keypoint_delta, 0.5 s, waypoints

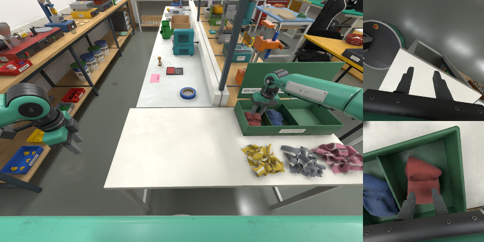R 417 545 541, 0 100 0, -100 0 6, 34. L -374 434 264, 0 100 1, -38 -1 93, 40. Base. Head 0 49. Camera 630, 0 75 66, 100 0 0

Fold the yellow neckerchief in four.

R500461502504501499495501499 L500500500 B500500500
